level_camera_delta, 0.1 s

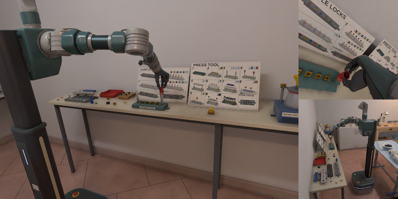R 56 303 1171, 0 100 -1, 65 1 76, 21, tips 15 29 124, 24 65 125, 6 65 125, -10 43 56, -22 42 51. Base. Camera 457, -2 31 95, 100 8 0

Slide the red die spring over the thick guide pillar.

R500522500500500500485t501516496i499492498m501493498r500500500l500500501 B500500500
